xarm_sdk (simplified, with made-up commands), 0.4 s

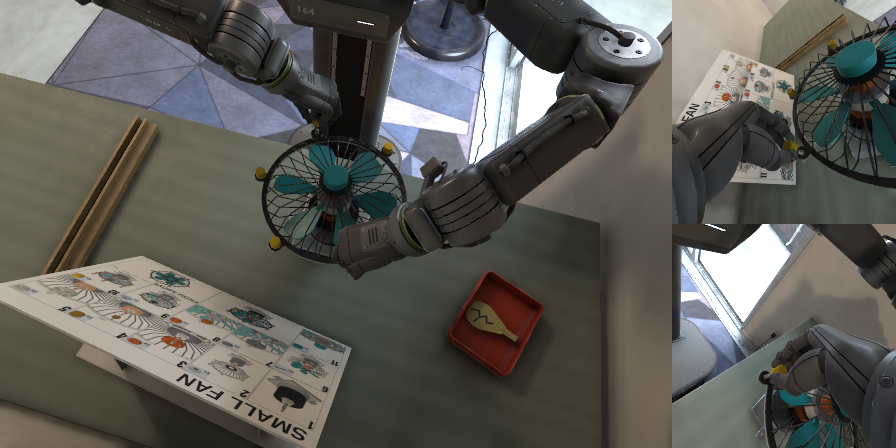R 349 20 174, 0 0 -100, -32 95 0, 6, tips 13 28 104, 21 45 105, 5 49 105, -9 36 47, -18 35 43. L 578 144 173, 0 0 -100, -31 95 0, 7, tips 13 -28 104, 20 -49 105, 5 -47 106, -8 -36 47, -18 -35 43. Base. Camera 793 144 732, -42 -7 -90, -25 97 4
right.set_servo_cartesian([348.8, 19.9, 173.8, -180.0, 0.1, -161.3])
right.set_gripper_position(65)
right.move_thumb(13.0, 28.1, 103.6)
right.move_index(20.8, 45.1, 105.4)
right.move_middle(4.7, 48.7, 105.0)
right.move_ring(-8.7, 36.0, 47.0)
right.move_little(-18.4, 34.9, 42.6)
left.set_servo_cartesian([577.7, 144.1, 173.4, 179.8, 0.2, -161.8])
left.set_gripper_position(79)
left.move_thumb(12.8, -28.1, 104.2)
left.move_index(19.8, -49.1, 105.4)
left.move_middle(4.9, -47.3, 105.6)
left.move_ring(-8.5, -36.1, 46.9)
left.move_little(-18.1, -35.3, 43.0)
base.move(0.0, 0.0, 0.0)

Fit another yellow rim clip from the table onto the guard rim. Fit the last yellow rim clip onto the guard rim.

right.set_servo_cartesian([348.3, 19.3, 162.5, -180.0, 0.1, -161.3])
right.set_gripper_position(0)
right.move_thumb(15.4, 43.0, 98.1)
right.move_index(18.1, 36.4, 101.8)
right.move_middle(5.3, 41.7, 101.5)
right.move_ring(-9.0, 35.5, 46.8)
right.move_little(-18.1, 34.8, 42.6)
left.set_servo_cartesian([578.9, 144.3, 162.3, 179.8, 0.2, -161.8])
left.set_gripper_position(0)
left.move_thumb(13.3, -39.4, 100.4)
left.move_index(18.8, -42.5, 103.2)
left.move_middle(4.7, -41.4, 103.1)
left.move_ring(-8.9, -35.6, 47.2)
left.move_little(-17.8, -35.3, 43.1)
base.move(-0.1, -0.1, 0.0)
